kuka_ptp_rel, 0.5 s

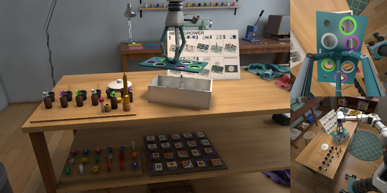R joints 68 65 -74 86 81 -85 -101, 566 -520 183, -1 1 -100, -50 86 1, 22, tips 0 -18 199, 15 8 199, -15 8 198. Torso joints 506. Base. Camera -301 -303 408, 91 -9 -41, -11 -99 -2

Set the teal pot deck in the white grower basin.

PTP_REL {A1 -1.82, A2 1.36, A3 -2.98, A4 -2.42, A5 0.21, A6 5.23, A7 -10.59}
GRIP(7.1)
